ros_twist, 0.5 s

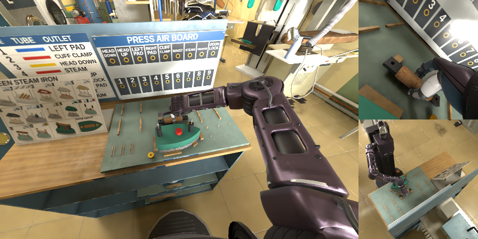R 583 -24 42, 0 0 -100, 99 12 0, 31, tips 13 15 105, 20 58 106, 5 58 105, -9 34 55, -18 33 50. Base. Head -6 47. Camera 131 -10 521, 68 -7 -73, -10 -99 0

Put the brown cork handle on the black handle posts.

twist: {linear: {x: -0.001, y: 0.000, z: 0.022}, angular: {x: 0.00, y: 0.00, z: 0.00}}
gripper: {position: 0.012}
thumb: {thumb_x: 0.004, thumb_y: 0.044, thumb_z: -0.013}
index: {index_x: -0.002, index_y: -0.021, index_z: -0.006}
middle: {middle_x: 0.000, middle_y: -0.014, middle_z: -0.007}
ring: {ring_x: 0.000, ring_y: 0.000, ring_z: -0.005}
little: {little_x: 0.001, little_y: 0.000, little_z: -0.005}
cmd_vel: {linear: {x: 0.000, y: 0.000}, angular: {z: 0.000}}
head: {pan: 0.00, tilt: 0.00}
